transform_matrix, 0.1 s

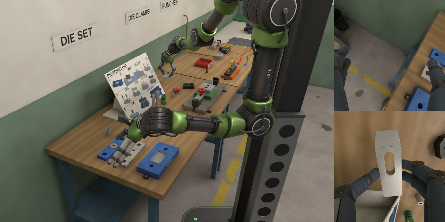R 327 -787 89, 0 0 -100, -95 30 0, 30, tips 0 -22 144, 12 25 146, -12 25 146. L 540 232 230, 67 0 -74, 0 -100 0, 126, tips 0 75 145, 12 -74 147, -12 -74 147. Base. Camera 399 1057 869, -4 -86 -50, -100 3 3
right matrix: -0.299 -0.954 0.000 0.327 -0.954 0.299 0.004 -0.787 -0.004 0.002 -1.000 0.089; gripper: 0.030; thumb: 0.000 -0.022 0.144; index: 0.012 0.025 0.146; middle: -0.012 0.025 0.146
left matrix: 0.742 0.002 0.670 0.540 0.001 -1.000 0.001 0.232 0.670 0.000 -0.742 0.230; gripper: 0.126; thumb: 0.000 0.075 0.145; index: 0.012 -0.074 0.147; middle: -0.012 -0.074 0.147
base: 0.000 0.000 0.000

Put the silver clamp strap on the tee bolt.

right matrix: -0.223 -0.975 -0.002 0.326 -0.975 0.223 0.005 -0.786 -0.005 0.003 -1.000 0.094; gripper: 0.015; thumb: 0.000 0.003 0.132; index: 0.012 0.001 0.138; middle: -0.012 0.000 0.138
left matrix: 0.741 0.001 0.671 0.540 0.002 -1.000 0.000 0.232 0.671 0.002 -0.741 0.231
